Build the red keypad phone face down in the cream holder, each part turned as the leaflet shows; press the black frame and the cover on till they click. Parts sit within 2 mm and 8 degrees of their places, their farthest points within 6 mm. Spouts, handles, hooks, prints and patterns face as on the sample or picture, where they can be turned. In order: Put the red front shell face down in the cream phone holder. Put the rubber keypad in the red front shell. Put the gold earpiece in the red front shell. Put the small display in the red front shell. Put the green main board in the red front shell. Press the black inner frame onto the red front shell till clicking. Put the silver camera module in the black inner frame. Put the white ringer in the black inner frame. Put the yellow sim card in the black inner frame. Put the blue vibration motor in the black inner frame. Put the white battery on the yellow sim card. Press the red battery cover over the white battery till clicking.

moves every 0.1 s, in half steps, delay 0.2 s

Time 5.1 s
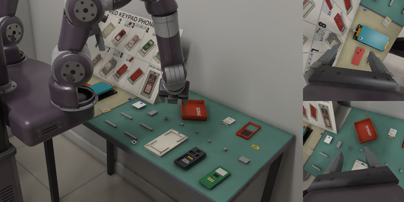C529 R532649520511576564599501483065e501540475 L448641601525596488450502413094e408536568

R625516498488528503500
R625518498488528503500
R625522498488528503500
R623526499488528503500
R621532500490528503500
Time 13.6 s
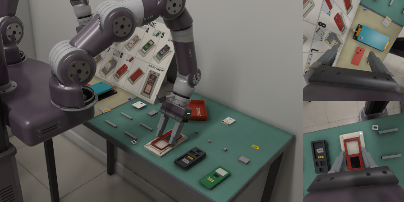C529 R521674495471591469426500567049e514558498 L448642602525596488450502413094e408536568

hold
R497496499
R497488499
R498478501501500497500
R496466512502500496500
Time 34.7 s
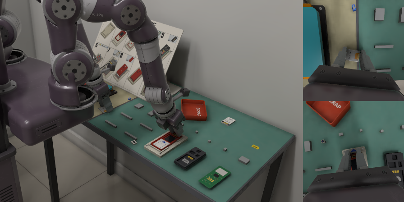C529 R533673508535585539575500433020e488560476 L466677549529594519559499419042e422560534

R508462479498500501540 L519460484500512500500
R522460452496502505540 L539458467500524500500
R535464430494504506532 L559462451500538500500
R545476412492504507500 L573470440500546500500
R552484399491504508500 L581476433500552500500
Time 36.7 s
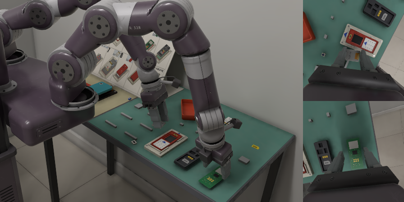C529 R560673457525594525570501428060e516555448 L521666504528594482447500415042e457561520

L513516487498510497500
L506508494
hold
hold
hold
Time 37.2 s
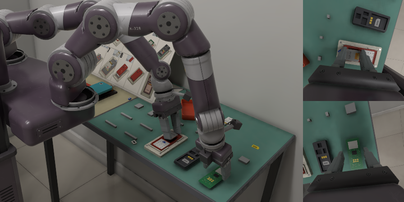C529 R560673457525594524569500428060e516555448 L529671497525594477433500426042e461573518

hold
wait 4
R497498502
hold
hold
hold
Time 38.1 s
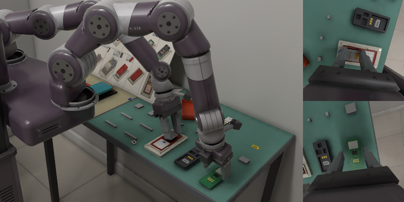C529 R560673457525594524569500428060e516555448 L529671497525594477433500426042e461573518

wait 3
L495498496498500501500
R498498501500500500492 L494498494498502501500
R500504500 L495500496
R503512501501500497500 L496502498
R503514501 L497504499
R500510500 L496506500
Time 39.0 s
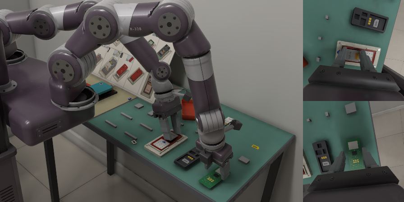C529 R561674457525594524569500428052e516556448 L528671497525594476432499427042e461573518

R497504499 L496506500
R497502499
L497500499
hold
hold
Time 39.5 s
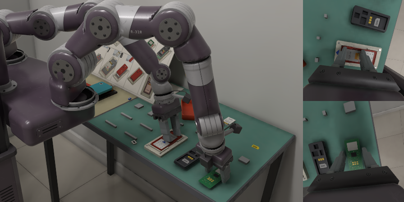C529 R561676457526593525569500428052e517558448 L528673496525594476432499427042e461575518

R497498502500500500491 L497498499500500500504
hold
R497498499
R497498499500500500497
hold
R497498499499500498496
R497496499499500498509
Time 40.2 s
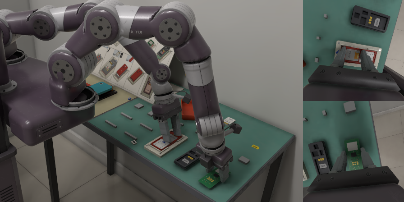C529 R561677457526593525569500428044e517559448 L528673496525594476432499427046e461575518

R497488499500500500500 L498492501
R498480501 L498484501
R497476502 L498474501
R496476500 L496470500500500500514
R496482500 L496472500
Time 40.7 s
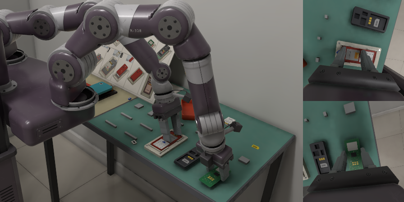C529 R561675457526593524569500428044e516557448 L528672496525594476432499427046e461574518

R497488499 L497478499
L500486500
L497494499
hold
hold
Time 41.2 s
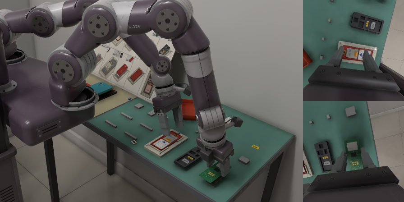C529 R561671457526593524569500428044e515554448 L528666496525594476432499427060e460570518

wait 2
R496484505 L492484502499500498500
R489472513 L483470506499502498500
R476464533 L459458513498506497500
R461464556500498500500 L432456522495508496473
R450468579500496500500 L406462530494512494500
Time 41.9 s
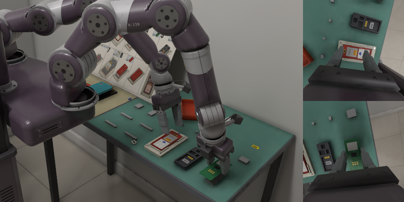C529 R561668458526593524569499428044e514551449 L527663497525594475432499427060e459566519

R441478596500496500500 L387472537493514492500
R438490603500494500500 L378482541491516493500
R434500600500494500500 L375494540492518495500
R426510594 L375506537492518495500
R418520582501496502500 L377516536491516493500
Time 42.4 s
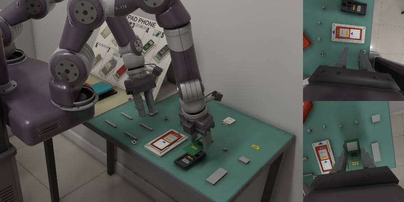C529 R548662479526594524571498430044e504544464 L503655505528590467424500435033e448545526

R420530562 L391526533492514495500
R431536541500496500500 L413534526495512496500
R455534522 L444536515496508498500
R477526509 L471532506
R490516503 L488520503
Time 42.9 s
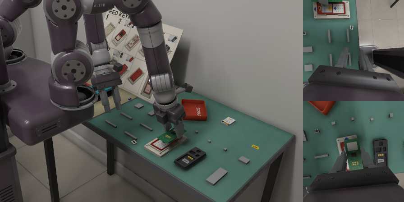C529 R528668498525594524573498432044e488549475 L474659514528586458416500446033e444543537

hold
R497500499
hold
hold
hold
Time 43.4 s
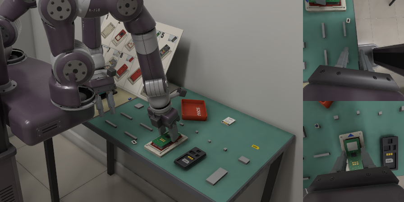C529 R525672499525594525574498433044e486553475 L471664515527586456415500447033e446547539

hold
R498502501501498502500
R499504503
R500502500503500501500
hold
R497498499
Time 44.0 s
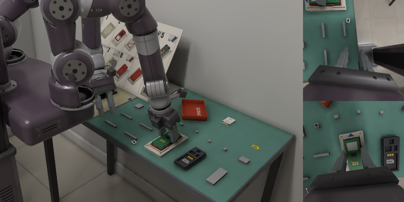C529 R525673499523594525574499433044e487554475 L471664515527586457415500447033e446547539

R498500501500500500510
R498500501500500500505
hold
R497490499
R497482499
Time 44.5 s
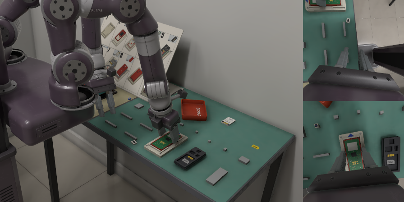C529 R525673499523594526574500433049e488554475 L471664515527586457415500447033e446547539

R497476499
R497472499500500500511
R497474499
R497478499
R497486499
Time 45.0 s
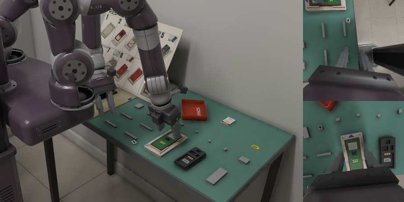C529 R525668499523594526574500433060e487550475 L471664515527586457415500447033e446547539

hold
R498498501
hold
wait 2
R501490495
R508480486
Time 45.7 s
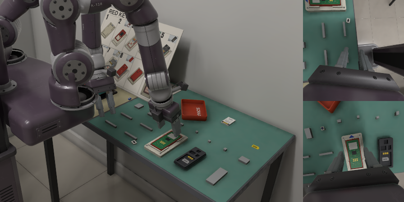C529 R525666499523594526574500433060e487547475 L471664515527586457415500447033e446547539

R523480468500502500500
R536486451500504500500
R549496433500506500500
R557506424498506501500
R552520431497506499500
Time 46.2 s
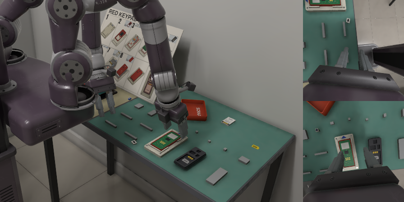C529 R532663491523594526573501432060e491544471 L471664515527586456415500447033e446547539

R540530446499504498500
R523530468
R510524485
R502512496
hold
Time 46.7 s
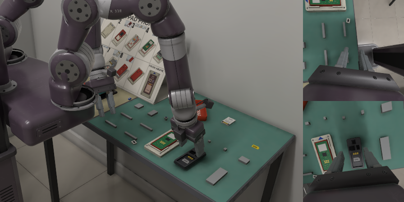C529 R543670477524594525571501429060e503549462 L471664515527586457415500447033e446547539

hold
hold
hold
R500506500500502500494
R502514499
R500516500
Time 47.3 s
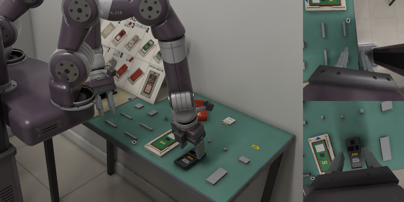C529 R543671477524594525571500429060e504551462 L471664515527586457415500447033e446547539

R497514499
R497508499
R497502499501500497486
hold
R498498501500500500500
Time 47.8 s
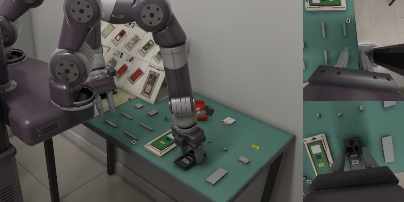C529 R544675477524594525570500429045e505555462 L471664515527586457415500447033e446547539

hold
R497498499500500500494
R497490499
R494482501
R488470512
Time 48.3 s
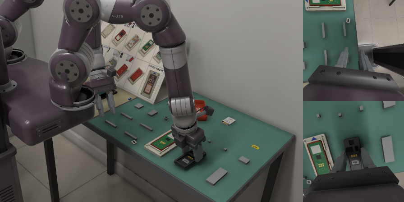C529 R544675477525594525570500429045e504555462 L471664515527586457415500447033e446547539

R478460525500498500500
R454462551500496500500
R435474574500494500500
R429492580501494502500
R435508574501494502500
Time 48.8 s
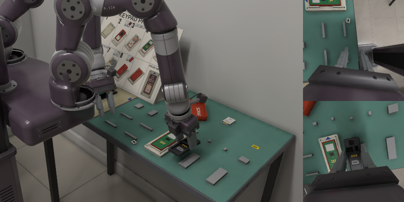C529 R537667485525594525571499430045e498548466 L471664515527586457415500447033e446547539

R455518553
R474520530501496502500
R488514512
R495506503
Re504500502 Le498500501
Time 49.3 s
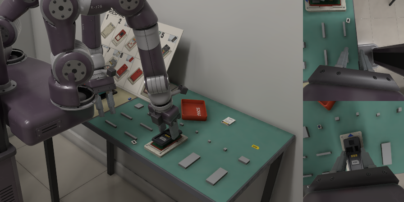C529 R525669499523594525574500433045e487550475 L470664515527586457415500447033e446547539

hold
hold
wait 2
R497504499
R499508498500502500500
R500506500
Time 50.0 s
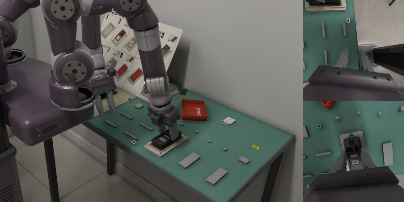C529 R525670499523594526574500433045e488550475 L471664515527586457415500447033e445547539

R498504501
R498504501
R497504499
R497508499
R497512499
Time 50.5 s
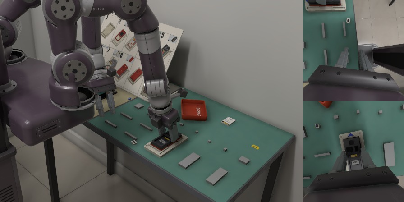C529 R525672499523594525574501432045e488553475 L471664515527586457415500447033e445547539

R497518499
R497522499
R497526499
R497528499
hold
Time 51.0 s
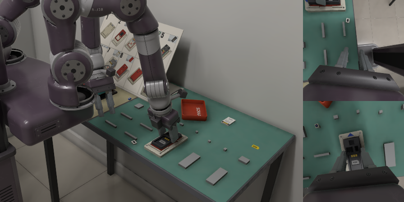C529 R525673499523594526574501432045e489554475 L470664515528586457415500447033e446547539

hold
R497520499
R497510499
R497504499
R497500499497500502510
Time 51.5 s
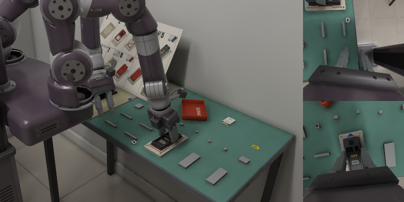C529 R525673499524593527574501432045e488554475 L470664515528586457415500447033e446547539

R497500499498500501505
R498496501
R496488500
R497478502
R498470513
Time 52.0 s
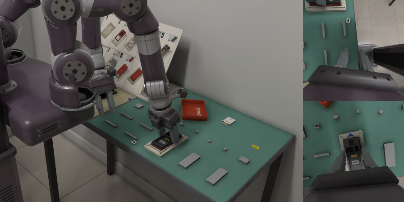C529 R525673499523594526574501432050e488553475 L471664515527586457415500447033e445546539

R500464531500500500483
R500468563
R501476591
R503488610
R504500616500498500500
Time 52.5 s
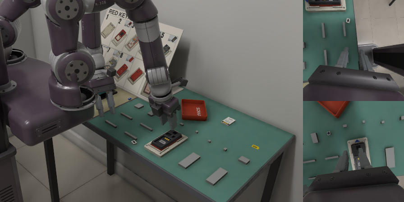C529 R525665506523594526574501432033e487547479 L471664515527586457415500447033e445547539

R504516607
R503528587
R500530554502500499500
R499526526
R499514510
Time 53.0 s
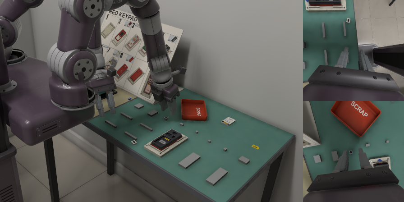C529 R526669535522594525574500433033e491550498 L471664515527586457415500447033e445546539

R498504501
R500498500
hold
hold
hold
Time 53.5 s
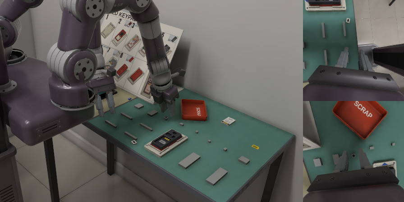C529 R526671537523594526574500433033e491554500 L471664515527586457415500447033e445546539

R494508501500500500487
R492518502502498499500
R494518501
R498512501
R498506501
R497502499500500500490
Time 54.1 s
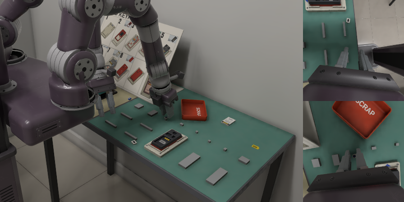C529 R525675538523594526575501433020e490558499 L471664515527586457415500447033e445546539

hold
hold
R497490499
R498480497
R501466486
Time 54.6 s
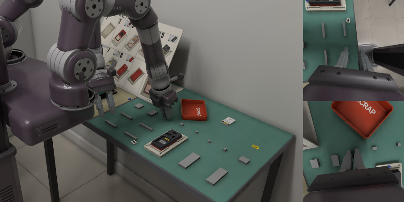C529 R525675538523594526575501433011e490559499 L471664515527586457415500447033e445546539

R506456466
R513458432
R518468401
R519486388498502501500
R519502395
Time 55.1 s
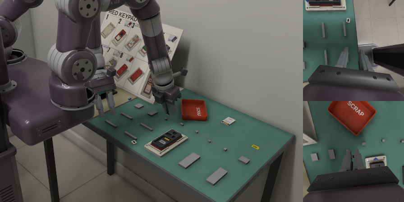C529 R527667530523594527575501433011e490550494 L471664515527586456415500447033e445547539

R513514425
R507520456
R501514483
hold
R497500499
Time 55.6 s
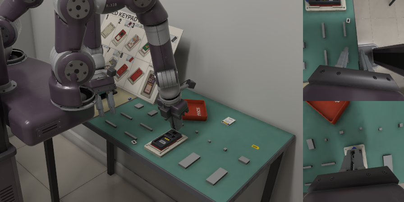C529 R532669507522594526574501433011e494549481 L471664515527586457415500447033e445547539

hold
hold
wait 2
R498502501
R501508502
R500508500
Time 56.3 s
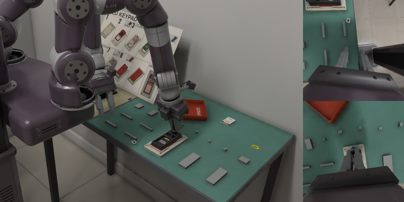C529 R532669507523594526574500433011e494550481 L471664515527586457415500447033e445547539

R497506499
R497502499
R498502501502502499505
hold
hold
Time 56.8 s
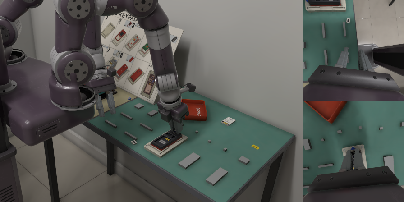C529 R532671507523594526574500433011e495552481 L471664515527586457415500447033e445547539

R497498499
R497496499
R497490499
R500482500 L499496498
R512472497499508498500 L505490492
R529464494499520498517 L516484484
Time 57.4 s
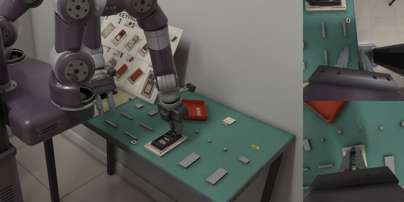C529 R532671507523594526574501432016e494552481 L471664515527586457415500447033e446547539

R557464489500538500500 L537484464
R580472485500554500500 L559488446
R596482482500562500500 L576500431
R601486482499566498500 L582514423
R605492481499570498500 L574530430
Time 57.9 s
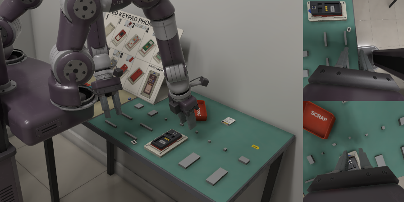C529 R544663506529594519554501416033e499546482 L479661508527586457415500447033e446545532

R606496483498570497500 L558540444
R606500483498568497500 L533540469
R607504485498568497500 L515532486
R605512484499568498500 L502518496
R602520483499566498500
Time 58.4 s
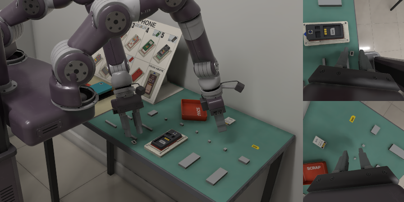C529 R573663501535594498494500400033e515550487 L496669492527586457415499447033e454556521

R591530485498560497500
R577538489498550497500
R549538492500532496500
R523534496500516496500
R506518499501506497500
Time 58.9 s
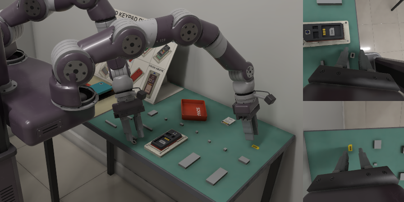C529 R596669498529594480445499417033e527576489 L497672492527586456415500447033e455559520

R500504500
R500496500499500498500
hold
R498498501
hold
